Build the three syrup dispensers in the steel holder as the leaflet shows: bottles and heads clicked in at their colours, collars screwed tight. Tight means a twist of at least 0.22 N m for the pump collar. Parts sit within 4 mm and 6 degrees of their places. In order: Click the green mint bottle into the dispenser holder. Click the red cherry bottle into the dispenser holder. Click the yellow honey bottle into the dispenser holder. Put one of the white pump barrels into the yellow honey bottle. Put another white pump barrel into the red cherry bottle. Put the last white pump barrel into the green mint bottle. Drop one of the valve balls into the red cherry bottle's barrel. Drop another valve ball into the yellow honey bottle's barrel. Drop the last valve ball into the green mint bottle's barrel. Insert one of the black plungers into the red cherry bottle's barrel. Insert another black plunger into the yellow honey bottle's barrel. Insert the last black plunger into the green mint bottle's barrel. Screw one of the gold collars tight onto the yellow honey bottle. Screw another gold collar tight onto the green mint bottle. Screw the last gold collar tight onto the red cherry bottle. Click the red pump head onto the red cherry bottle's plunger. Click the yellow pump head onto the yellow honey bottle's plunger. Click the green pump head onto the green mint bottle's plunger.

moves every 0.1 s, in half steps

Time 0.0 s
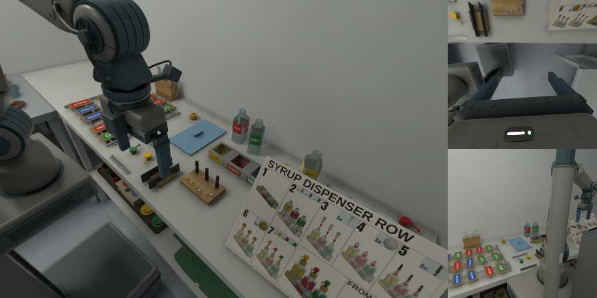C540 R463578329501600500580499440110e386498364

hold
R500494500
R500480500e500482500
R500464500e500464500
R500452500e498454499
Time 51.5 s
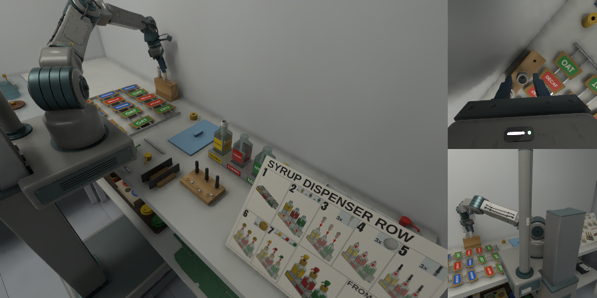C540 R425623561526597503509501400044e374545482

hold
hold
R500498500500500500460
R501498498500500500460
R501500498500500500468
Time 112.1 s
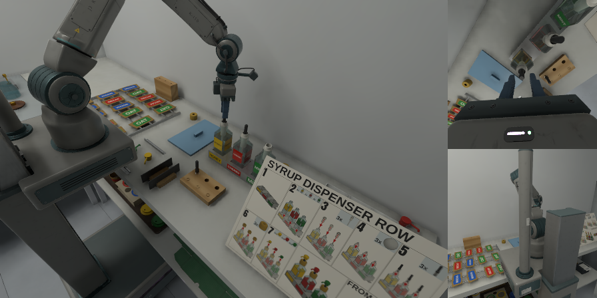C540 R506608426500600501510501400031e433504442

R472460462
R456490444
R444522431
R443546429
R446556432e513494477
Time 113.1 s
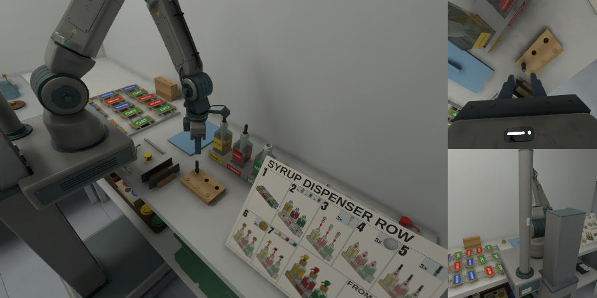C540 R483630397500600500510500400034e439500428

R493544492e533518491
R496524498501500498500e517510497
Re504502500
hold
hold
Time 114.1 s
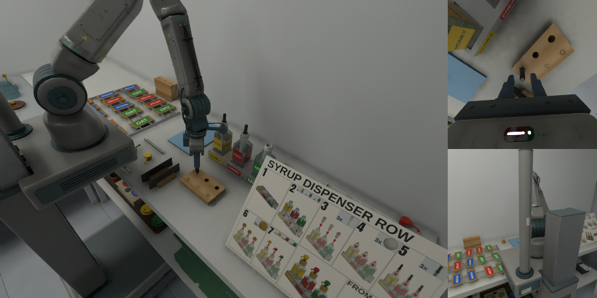C540 R483644397500600500509500400034e451508426

R500524500
R500514500
R500508500
hold
hold
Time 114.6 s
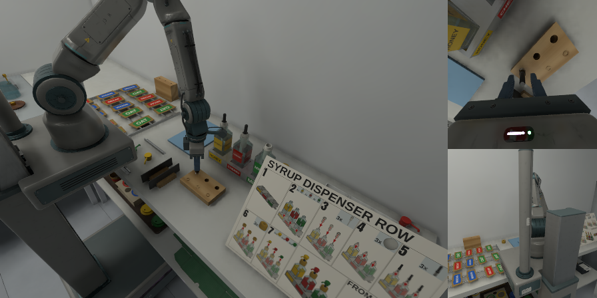C540 R483647397500600500509500400034e454510424

R500498500498500499465
hold
R500500500
hold
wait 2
R500478500
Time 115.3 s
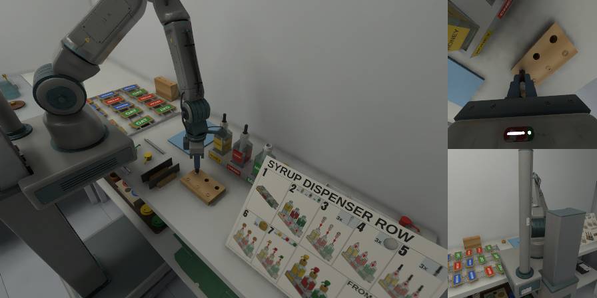C540 R483647397500600499509499400010e453510425

R502452501
R512426499
R525414499
R548414496
R564422495
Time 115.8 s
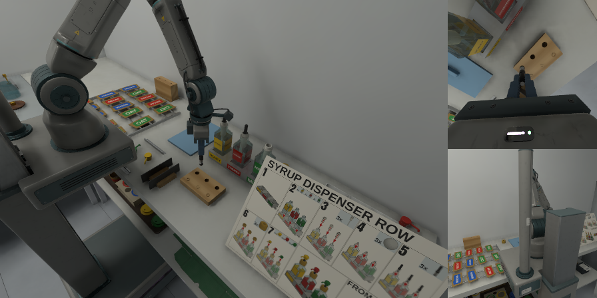C540 R489628397501600500509500400010e442502428

R578430495e497502510
R584436496500498500500e510510507
R587440495e521516503
R588444493e528520498
R589446494e534524494
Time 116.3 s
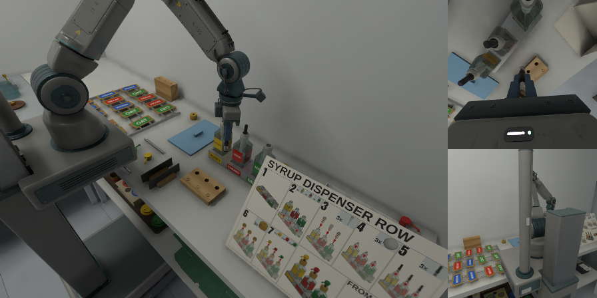C540 R511611395500600500510500400010e445505429

R591450495e540530490
R593452496e544534486
R594454494e549536481
R588462493e550538479
R578474495e546540478
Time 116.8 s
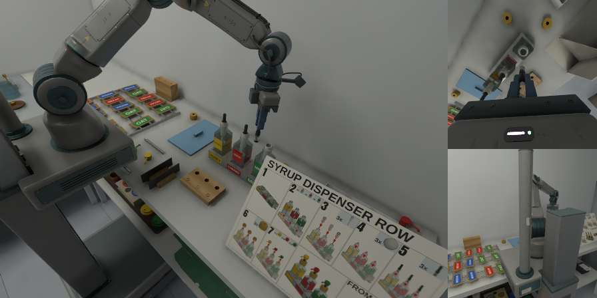C540 R535598394500600499510499400010e457514425

R556492498e537536482
R536506499
R518508500
hold
hold
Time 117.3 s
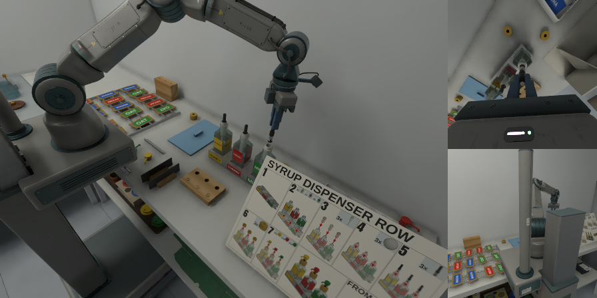C540 R544598393500600500510500400010e463520422

hold
R497508501502500501500
R498518499
R498520499
R500516500
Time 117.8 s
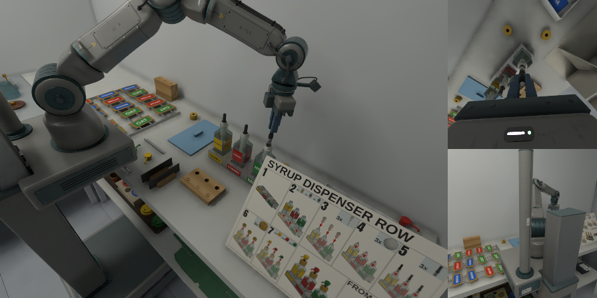C540 R544601393500600500510500400010e464521422

R499512502
R500512500
R500514500
R500514500
R500510500
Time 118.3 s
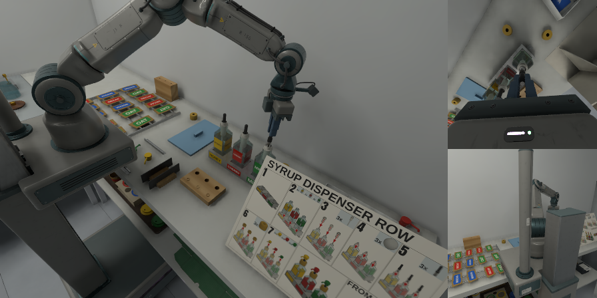C540 R544605393500600500510500400010e464522423

hold
hold
hold
R500512500
R500524500
R498530499
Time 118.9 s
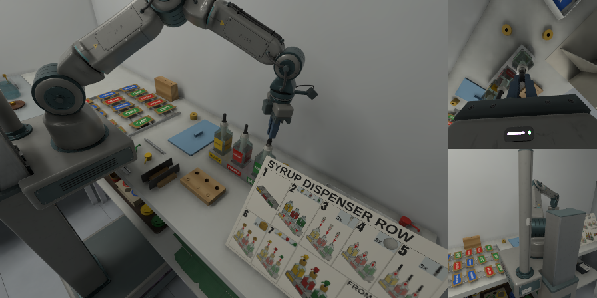C540 R544607393500600500510500400010e465523423

R498528499
R500522500
R500518500
R500512500
R500506500500500500521
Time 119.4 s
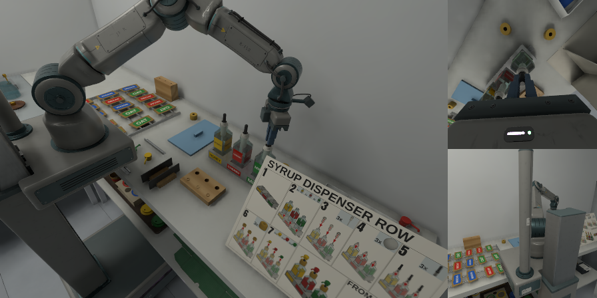C540 R544613393500600500510500400010e466525423

R500502500
hold
hold
R500496500
R499476502500496500500
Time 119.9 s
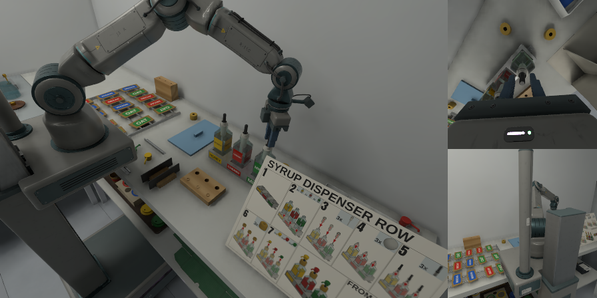C540 R544613393500600500510500400031e466525423

R495454506500490500500
R481438526500480500500e469464514
R465438550500470500528e454454527
R453456571500464500500
R447478579500462500500
